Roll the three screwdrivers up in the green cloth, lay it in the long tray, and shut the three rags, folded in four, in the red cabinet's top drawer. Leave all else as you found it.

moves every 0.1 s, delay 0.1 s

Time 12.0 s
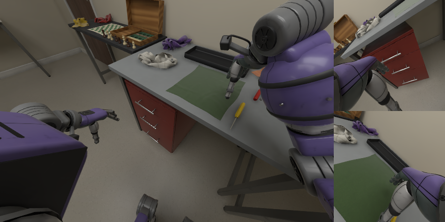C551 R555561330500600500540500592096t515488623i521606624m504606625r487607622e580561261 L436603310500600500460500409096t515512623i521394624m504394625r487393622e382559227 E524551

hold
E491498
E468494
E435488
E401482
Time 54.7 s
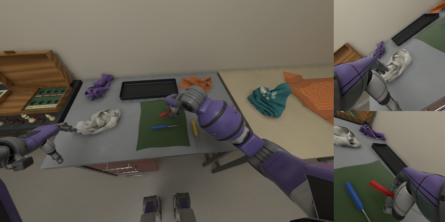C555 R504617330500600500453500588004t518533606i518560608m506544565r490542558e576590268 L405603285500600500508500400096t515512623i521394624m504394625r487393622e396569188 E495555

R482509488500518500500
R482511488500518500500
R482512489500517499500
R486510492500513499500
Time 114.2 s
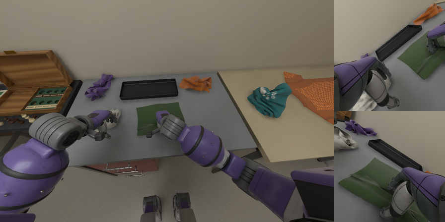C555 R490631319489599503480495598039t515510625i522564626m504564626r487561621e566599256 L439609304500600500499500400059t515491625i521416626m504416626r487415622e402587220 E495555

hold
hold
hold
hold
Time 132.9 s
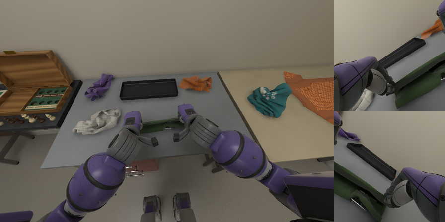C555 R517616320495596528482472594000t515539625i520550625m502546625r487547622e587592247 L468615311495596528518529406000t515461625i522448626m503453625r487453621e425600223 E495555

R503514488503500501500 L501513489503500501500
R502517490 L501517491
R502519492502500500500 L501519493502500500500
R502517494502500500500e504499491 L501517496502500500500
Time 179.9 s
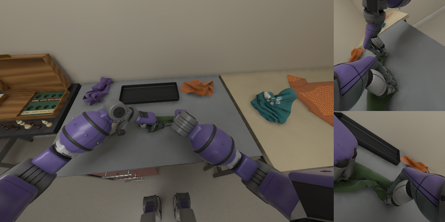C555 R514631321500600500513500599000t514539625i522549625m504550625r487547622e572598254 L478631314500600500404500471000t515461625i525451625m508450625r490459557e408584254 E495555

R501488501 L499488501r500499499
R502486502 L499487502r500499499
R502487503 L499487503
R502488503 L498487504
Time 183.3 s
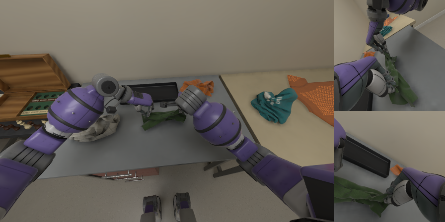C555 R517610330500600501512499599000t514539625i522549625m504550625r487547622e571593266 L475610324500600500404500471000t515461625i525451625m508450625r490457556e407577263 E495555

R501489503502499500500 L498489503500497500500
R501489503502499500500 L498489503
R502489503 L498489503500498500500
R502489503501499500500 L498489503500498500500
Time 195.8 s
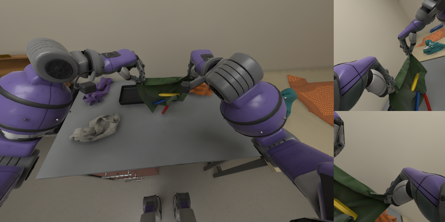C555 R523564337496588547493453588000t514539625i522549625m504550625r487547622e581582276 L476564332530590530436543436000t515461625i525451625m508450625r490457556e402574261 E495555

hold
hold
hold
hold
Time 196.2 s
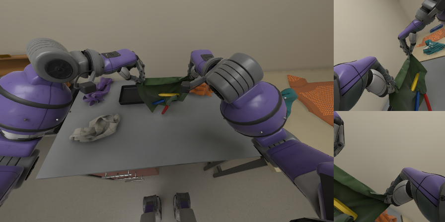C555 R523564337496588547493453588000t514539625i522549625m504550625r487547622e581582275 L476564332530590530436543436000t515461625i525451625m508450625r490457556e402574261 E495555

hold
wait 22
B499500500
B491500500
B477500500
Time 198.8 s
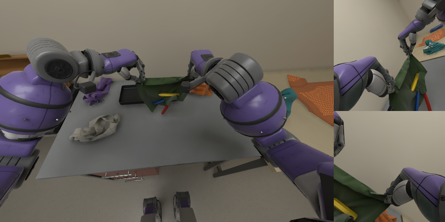C555 R523564337496588547493453588000t514539625i522549625m504550625r487547622e581582275 L476564332530591530436543436000t515461625i525451625m508450625r490457556e402574261 E495555

L500498497 B462500499
B454500499
B457500499
R500500501 B470499500
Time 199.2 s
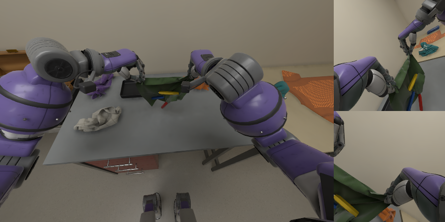C555 R523564337496588547493453588000t514539625i522549625m504550625r487547622e581582279 L476564332530590530435543437000t515461625i525451625m508450625r490457556e401574265 E495555

B488499500
hold
hold
hold
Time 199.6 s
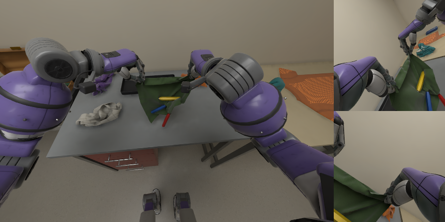C555 R523564337496588547493453588000t514539625i522549625m504550625r487547622e581582275 L476564332530590530436543436000t515461625i525451625m508450625r490457556e402574261 E495555

hold
hold
hold
hold
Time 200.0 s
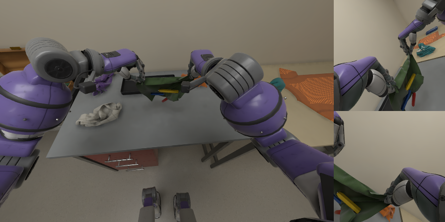C555 R523564337496588547493453588000t514539625i522549625m504550625r487547622e581582276 L476564332530590530436543437000t515461625i525451625m508450625r490457556e402574261 E495555

hold
hold
R500505498499500500500 L500505498
R500510496498500500500 L500510496499501501500
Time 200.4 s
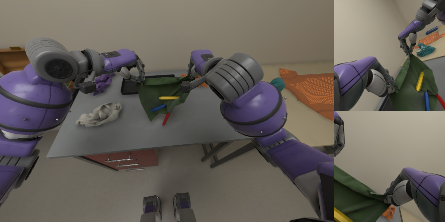C555 R523564337496588547493453588000t514539625i522549625m504550625r487547622e581582276 L476564332530590530436543437000t515461625i525451625m508450625r490457556e402574261 E495555

R499515494498500500500 L499515494498501502500
R499518494497500500500 L499518493498501502500
R499519495497500499500 L499520495499501502500
R499519497497500499500 L499520497498502502500
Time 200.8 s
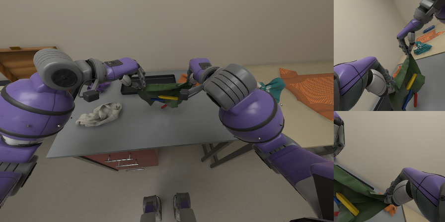C555 R522571335496590543493456590000t514539625i522549625m504550625r487547622e582585272 L476571330529592527434540437000t515461625i525451625m508450625r490457556e401575258 E495555

R500519499496500500500 L500519499498502502500
R500520501496500500500 L500519501498502502500
R500519503496500500500 L500518503498502502500
R500518505496500500500 L500518505498503503500
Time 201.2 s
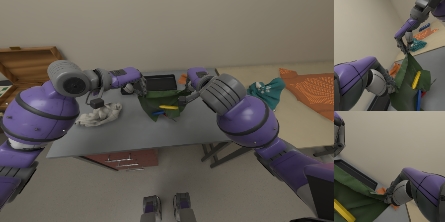C555 R522579334497592539492461592000t514539625i522549625m504550625r487547622e582587268 L475579330527593524431536438000t515461625i525451625m508450625r490457556e401577255 E495555

R499519508495500499500 L499519507498503503500
R499519509495500499500 L500518509497503503500
R499518510495500500500e500499502 L500518510497503503500
R499518511495500500500 L499518511498504503500
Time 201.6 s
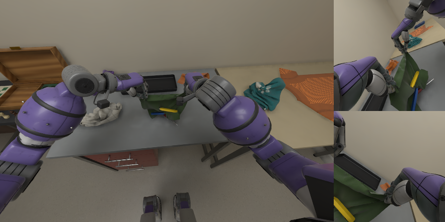C555 R522588337498595532492468594000t514539625i522549625m504550625r487547622e582588267 L475587333524595519426531440000t515461625i525451625m508450625r490457556e402578257 E495555

R499517511496500500500 L499518511498503503500
R499517511496500500500 L499517511498503502500
R499517511497500500500 L499516511499502502500
R499516511 L499516511499502502500
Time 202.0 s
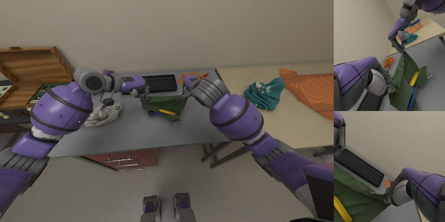C555 R521595342498597525492474596000t514539625i522549625m504550625r487547622e581588268 L475595337521597515422526443000t515461625i525451625m508450625r490457556e405578260 E495555

R499516512499500500500 L499517512
R499515512499500500500 L499516512499502501500
R499515513499500500500 L499515513
R499515514499500500500 L499514514500501501500
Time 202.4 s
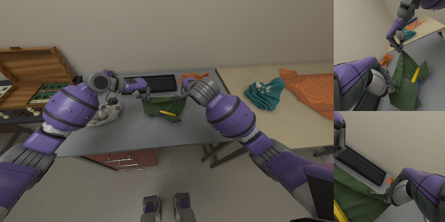C555 R521602347498597524492476597000t514539625i522549625m504550625r487547622e579588268 L474602342520597513420524444000t515461625i525451625m508450625r490457556e408579262 E495555

R499515514499500500500 L499515514500502501500
R499514514499500500500 L499515514499502501500
R499514515499500500500 L499514514499502501500
R499515515499500500500 L499514514
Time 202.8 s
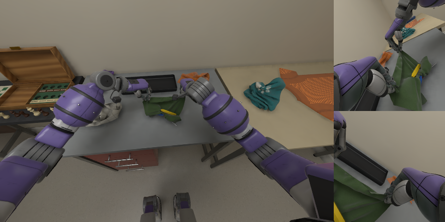C555 R521608353498598522492478597000t514539625i522549625m504550625r487547622e577589269 L474608348519598512419522446000t515461625i525451625m508450625r490457556e411579266 E495555

R499515514 L499514515500501501500
R499513513 L499514514
R499513514 L499514515
R498514515 L498514515
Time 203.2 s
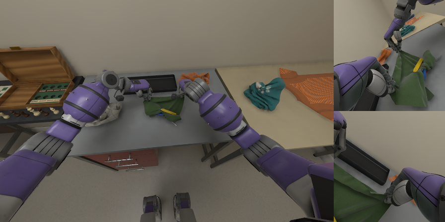C555 R520614359498598521492479597000t514539625i522549625m504550625r487547622e574589271 L473614354518598511418521447000t515461625i525451625m508450625r490457556e416579270 E495555

R498514515 L498513515
R499513515500500500500 L499513515
R499512515 L499512515
R499513515 L499513515
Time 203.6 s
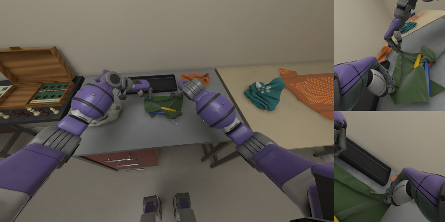C555 R519620366498598521492479597000t514539625i522549625m504550625r487547622e571589274 L473620361518598511418521447000t515461625i525451625m508450625r490457556e421578274 E495555

R499513516 L498513516
R499512516e493495510 L498512516
R499509512 L499509513
R499506509 L499507510
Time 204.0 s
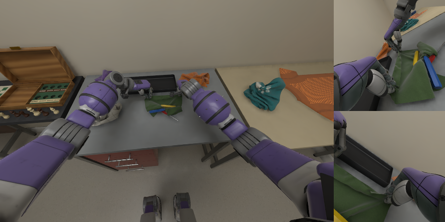C555 R519626372498598521492479598000t514539625i522549625m504550625r487547622e567587277 L472625367518598511418521447000t515461625i525451625m508450625r490457556e427576280 E495555

R499504504 L499504505
hold
R500500500
hold
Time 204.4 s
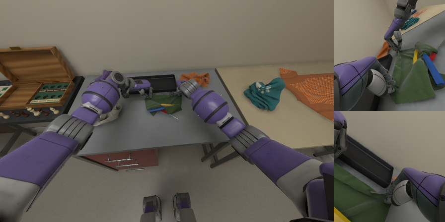C555 R519627374498598521492479597000t514539625i522549625m504550625r487547622e566587279 L472627369518598511418521447000t515461625i525451625m508450625r490457556e430574282 E495555

hold
Lt504471487i495513494m497513493
Lt502480491i497507497m498506495r500501502
Lt501497498i498494500m498494499r500502506
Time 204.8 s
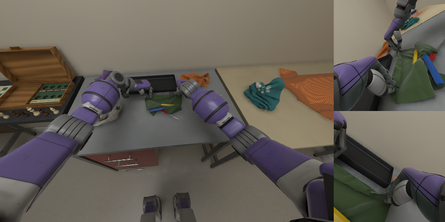C555 R519627374498598521492479597000t514539625i522549625m504550625r487547622e566587279 L472627369518598511418521447000t515461625i526451625m508449625r490457556e430574282 E495555

Lt500509500i499486501m499486500r500501507
Lt500513501i500485501m500486501r500500507
Lt500512501i499487500m500490501r500501505
Lt500505500i499495499m500497500
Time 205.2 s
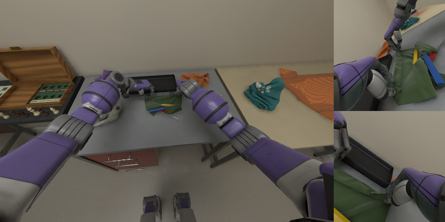C555 R519627374498598521492479597000t514539625i522549625m504550625r487547622e566587279 L472627369518598511418521447019t515470624i524437626m507435625r490459564e430574282 E495555

hold
hold
hold
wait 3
L500494500500498501500
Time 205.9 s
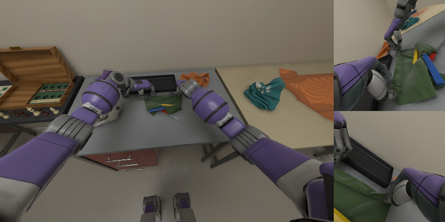C555 R519627374498598521492479597000t514539625i522549625m504550625r487547622e566587279 L472627369518598511418521447023t515473624i523434625m507434625r490460566e430574282 E495555

L499489499499496501500
L498485498499495501500
L499483497499494501500
L499484497499492502500
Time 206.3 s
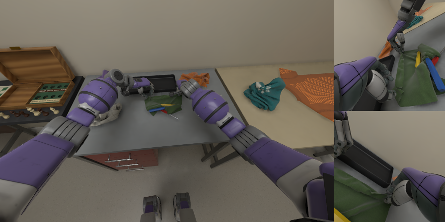C555 R519627374498598521492479597000t514539625i522549625m504550625r487547622e566587279 L471622368516598511421519442023t515473624i523434625m507434625r490460566e427575280 E495555

L500488496498491502500
L501492494498488501500
L502494491498485501500
L502495488497484502500
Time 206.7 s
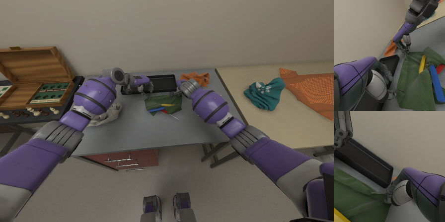C555 R519627374498598521492479597000t514539625i522549625m504550625r487547622e566587278 L471617366512599511431516430023t515473624i523434625m507434625r490460566e423576277 E495555

L503495485497484502500
L503496483498484501500
L504497483498484501500
L504497482497483501500
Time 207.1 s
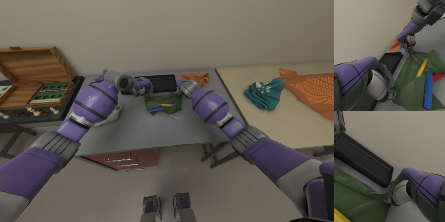C555 R519627374498598521492479597000t514539625i522549625m504550625r487547622e566587279 L472615360507599510449512415023t515473624i523434625m507434625r490460566e420580272 E495555

L504497482497483502500
L504498483497483502500
L504500485497484501500
L505502487497484501500
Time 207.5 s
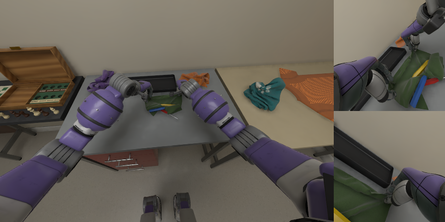C555 R519627374498598521492479597000t514539625i522549625m504550625r487547622e566587279 L474614352503600507471508405023t515473624i523434625m507434625r490460566e422585267 E495555

L505503487498483501500
L507506487498483500500e513508496
L507508488497484500500
L508510489497484501500
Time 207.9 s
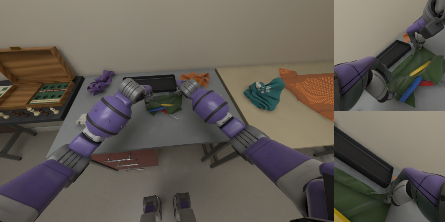C555 R519627374498598521492479597000t514539625i522549625m504550625r487547622e566587279 L476616347501600504495504400023t515473624i523434625m507434625r490460566e427589265 E495555

L509512488497484501500
L508510491498487500500
L506507493498491500500
L502503497499495501500
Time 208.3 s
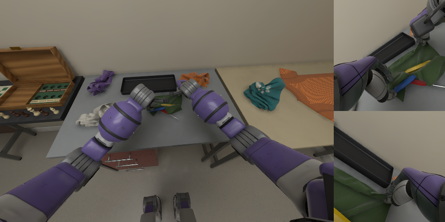C555 R519627374498598521492479597000t514539625i522549625m504550625r487547622e566587279 L479620342501600501516501401023t515473624i523434625m507434625r490460566e434592263 E495555

hold
L500501500500500500500
hold
hold
L501502500
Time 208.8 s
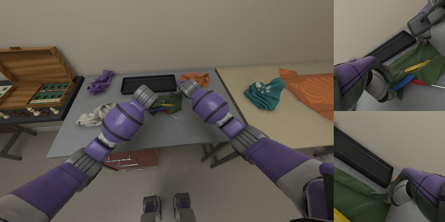C555 R519627374498598521492479597000t514539625i522549625m504550625r487547622e566587279 L479621342500600500519500402023t515473624i523434625m507434625r490460566e435593263 E495555

L501505500
L501507500
L501509500
L501509500
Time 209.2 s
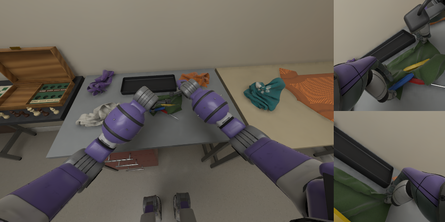C555 R519627374498598521492479597000t514539625i522549625m504550625r487547622e566587279 L480623342500600500519500402023t515473624i523434625m507434625r490460566e436593262 E495555

L501509500
L501509500
L501509500
L500507500
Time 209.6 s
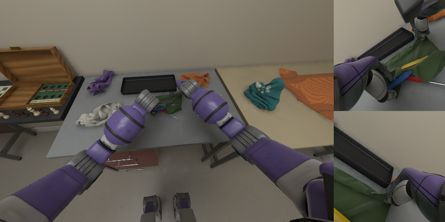C555 R519627374498598521492479597000t514539625i522549625m504550625r487547622e566587279 L480627342500600500519500402023t515473624i523434625m507434625r490460566e436594261 E495555

L500504500
L500502500
hold
hold
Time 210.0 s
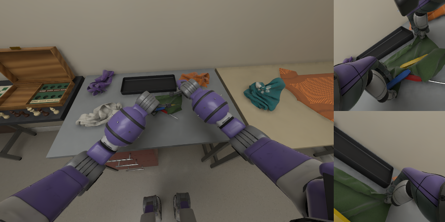C555 R519627374498598521492479597000t514539625i522549625m504550625r487547622e566587279 L480629342500600500519500402023t515473624i523434625m507434625r490460566e436594261 E495555

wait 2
Lt500495500i500504500m500505500
hold
Lt500495500i500504500m500505500
Lt500496500i500504500m500505500
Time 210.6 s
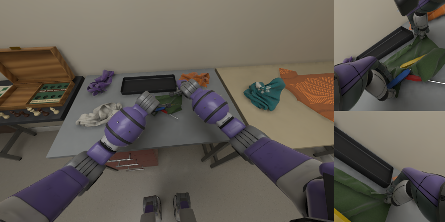C555 R519627374498598521492479597000t514539625i522549625m504550625r487547622e566587279 L480629342500600500519500402015t515468624i523437625m507438625r490460566e436594261 E495555

Lt500496500i500504500m500505500
Lt499500500i501500500m500501500
Lt500493498i500503499m499504498r500500499
Lt501487496i499506498m499506497r500500497
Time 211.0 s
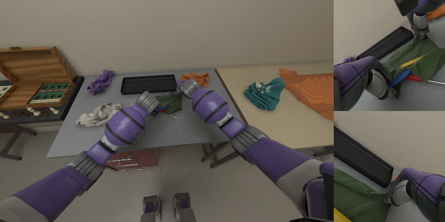C555 R519627374498598521492479597000t514539625i522549625m504550625r487547622e566587279 L480629342500600500519500402013t515468625i524439625m507441626r490460566e436594261 E495555

Lt501484495i498508498m499508497
Lr500500497
Li499507498r500500497
Lr500500497
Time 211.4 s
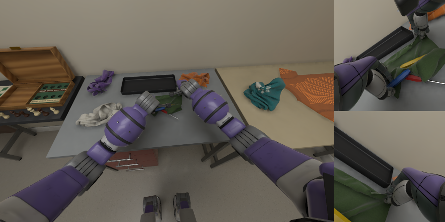C555 R519627374498598521492479597000t514539625i522549625m504550625r487547622e566587279 L480629342500600500519500402010t515466624i523440625m506441626r490460562e436594261 E495555

Lr500500497
hold
Lr500499497
hold
hold
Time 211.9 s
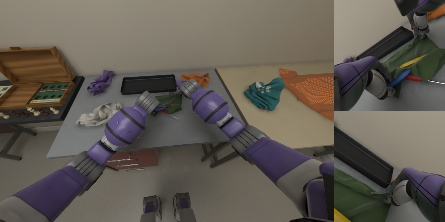C555 R519627374498598521492479597000t514539625i522549625m504550625r487547622e566587279 L480629342500600500519500402010t515466624i524440625m506441626r490460558e436594261 E495555

Lr500499499
hold
hold
Lr500499499
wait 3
R501500500 L498499499
R501500499 L495498499
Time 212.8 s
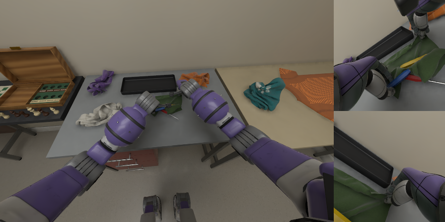C555 R519627374498598521492479597000t514539625i522549625m504550625r487547622e566587279 L480629342500600500519500402010t515466624i524440625m506441626r490457556e436594261 E495555

R502500498 L492496498
R502500497 L491495498
R503500497 L490496498
R503500498 L490497497
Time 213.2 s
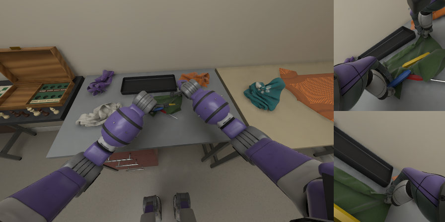C555 R519627373498598521492479597000t514539625i522549625m504550625r487547622e567587278 L478627341500600500519500402010t515466624i524440625m506441626r490457556e434594260 E495555

R503500498 L491497497
R504500498 L490498498
R504500498 L490498498500499500500
R503500498 L490498497
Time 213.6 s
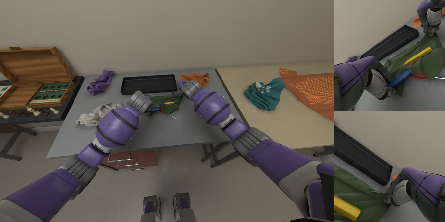C555 R521627372498598521492479597000t514539625i522549625m504550625r487547622e568587277 L473626340500600500519500402010t515466624i524440625m506442626r490457556e431594258 E495555

R503500498 L490498497500499500500
R504500498 L489498498e490498498
R504500497 L490498498e490498498
R504500497 L490499497500499500500e491498497
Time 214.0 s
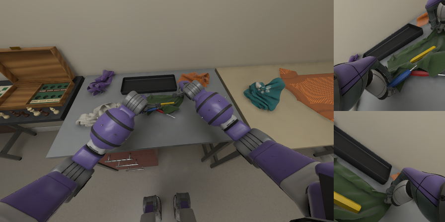C555 R522627371498598521492479597000t514539625i522549625m504550625r487547622e569587276 L469625339500600500520500402010t515466624i524440625m506442626r490457556e428594257 E495555

R504500498 L490499497
R504500498 L490499497
R504501498 L490499497
R505500498 L490499497500499500500
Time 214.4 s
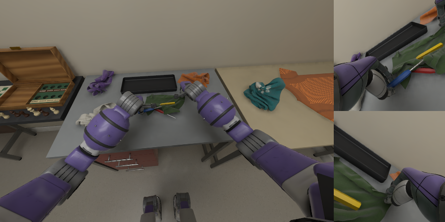C555 R524627370498598521492479597000t514539625i522549625m504550625r487547622e571588275 L465625338500600500521500402010t515466624i524440625m506442626r490457556e424593255 E495555

R505500498 L489499498
R505500499 L489499497
R505500499 L489499497499499500500
R505500498 L489500497
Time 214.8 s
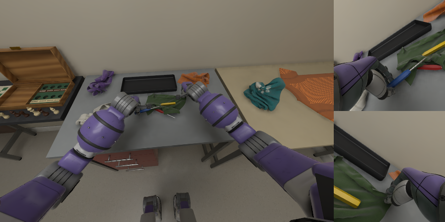C555 R526627370498598521492479597000t514539625i522549625m504550625r487547622e573588274 L460624337500600500522500402010t515466624i524440625m506442626r490457556e421593253 E495555

R505500498 L490500497500499500500
R505500498 L490499497
R505500499 L491499498
R504500499 L493500498
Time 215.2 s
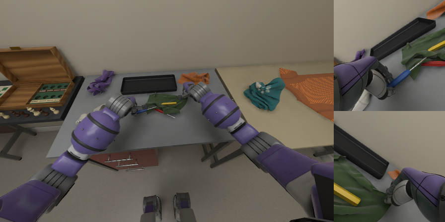C555 R528627369498598521492479597000t514539625i522549625m504550625r487547622e574587273 L456624335500600500523500403010t515466624i524440625m506442626r490457556e418592251 E495555

hold
hold
L500500500
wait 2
L503500496500501500500
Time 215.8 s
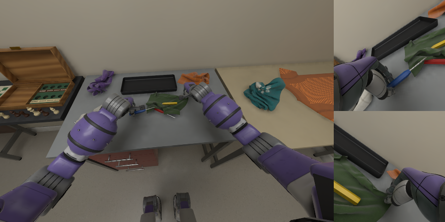C555 R529627369498598521492479597000t514539625i522549625m504550625r487547622e575587273 L454624335500600500523500403010t515466624i524440625m506442626r490457556e417592250 E495555

L507500491500502500500
L510500486500503500500
L512500484500504500500
L513500482500504500500
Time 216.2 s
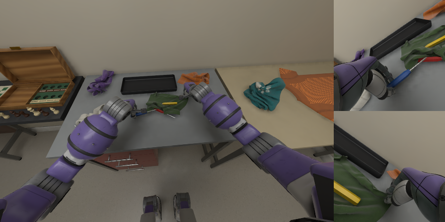C555 R529627369498598521492479597000t514539625i522549625m504550625r487547622e575587273 L457624331500600500520500402010t515466624i524440625m506442626r490457556e417593248 E495555

L513500483500504500500
L512501483500504500500
L512502482500504501500
L513504480499504501500
